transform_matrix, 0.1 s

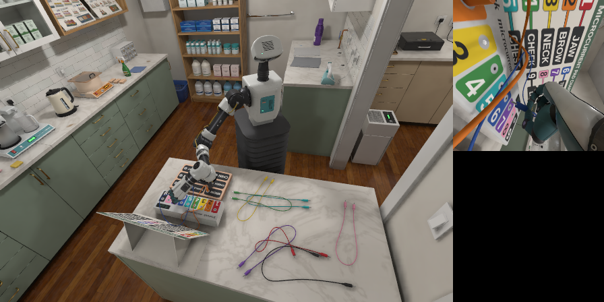R 389 -645 984, -40 -68 -62, 86 -51 0, 0, tips 17 39 105, 20 54 107, 7 45 63, -10 43 56, -22 42 51. Base. Camera 1122 -451 1898, -73 12 -68, 24 97 -9
matrix: 0.314 0.862 -0.398 0.389 0.535 -0.507 -0.676 -0.645 -0.784 0.000 -0.620 0.984; gripper: 0.000; thumb: 0.017 0.039 0.105; index: 0.020 0.054 0.107; middle: 0.007 0.045 0.063; ring: -0.010 0.043 0.056; little: -0.022 0.042 0.051
base: 0.000 0.000 0.000

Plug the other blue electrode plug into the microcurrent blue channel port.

matrix: 0.310 0.862 -0.401 0.390 0.526 -0.507 -0.683 -0.644 -0.792 0.001 -0.611 0.984; thumb: 0.019 0.050 0.099; index: 0.021 0.043 0.100; ring: -0.011 0.043 0.055; little: -0.021 0.041 0.051
